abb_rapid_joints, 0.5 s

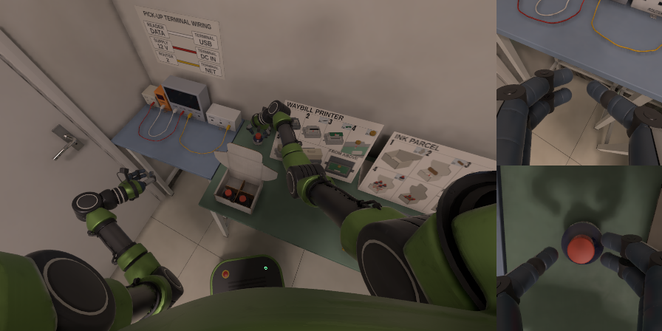R joints 0 37 53 41 -67 96, 752 -150 73, 23 -1 -97, -31 -95 -7, 44, tips 0 -31 145, 12 30 146, -12 29 146. L joints 41 -2 106 66 -99 34, 535 363 147, 82 -12 -56, -14 -99 0, 14, tips 0 16 145, 12 -15 147, -12 -15 146. Torso joints 712. Base. Camera 102 -8 852, 51 -7 -86, -13 -99 0
T_ROB_R: MoveAbsJ [-0.5,36.6,53.4,40.6,-67.4,95.8], vmax, fine, tool0;
T_ROB_R: g_MoveTo 43.5;
T_ROB_R: Set_thumb [0.0,-30.8,145.2];
T_ROB_R: Set_index [11.5,30.2,146.1];
T_ROB_R: Set_middle [-11.5,29.4,146.2];
T_ROB_L: MoveAbsJ [40.5,-1.9,105.7,66.2,-99.4,34.2], vmax, fine, tool0;
T_ROB_L: g_MoveTo 14.2;
T_ROB_L: Set_thumb [0.0,16.5,145.1];
T_ROB_L: Set_index [11.5,-15.0,146.6];
T_ROB_L: Set_middle [-11.5,-14.6,146.4];
Set_torso [711.9];
Set_base [0.0,0.0,0.0];

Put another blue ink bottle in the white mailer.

T_ROB_R: MoveAbsJ [-0.5,36.8,51.3,41.1,-65.9,94.4], vmax, fine, tool0;
T_ROB_R: g_MoveTo 39.0;
T_ROB_R: Set_thumb [0.0,-26.8,145.2];
T_ROB_R: Set_index [11.5,27.2,146.1];
T_ROB_R: Set_middle [-11.5,26.4,146.2];
T_ROB_L: g_MoveTo 13.8;
T_ROB_L: Set_thumb [0.0,16.8,145.1];
T_ROB_L: Set_index [11.5,-14.4,146.5];
T_ROB_L: Set_middle [-11.5,-14.5,146.4];
Set_base [-0.1,-0.1,0.0];
